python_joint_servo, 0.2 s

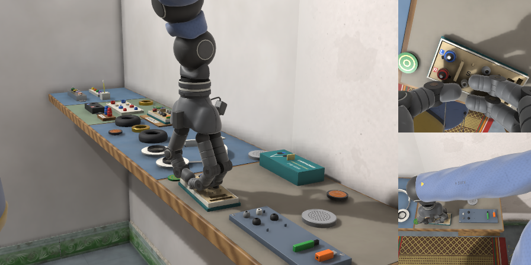R joints 127 0 -115 119 -50 21 -101, 518 175 21, 0 1 -100, 64 -77 -1, 7, tips 0 -16 159, 15 15 161, -15 12 159. Torso joints 458. Camera 473 -696 361, 6 96 -26, 100 -6 0
arm.servo_j([2.224, -0.008, -2.007, 2.080, -0.874, 0.367, -1.764])
arm.gripper.move(0.007)
arm.move_thumb(0.000, -0.016, 0.159)
arm.move_index(0.015, 0.015, 0.161)
arm.move_middle(-0.015, 0.012, 0.159)
torso.move(0.458)

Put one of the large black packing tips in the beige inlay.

arm.servo_j([2.236, -0.006, -2.009, 2.080, -0.868, 0.378, -1.765])
arm.move_middle(-0.015, 0.014, 0.160)
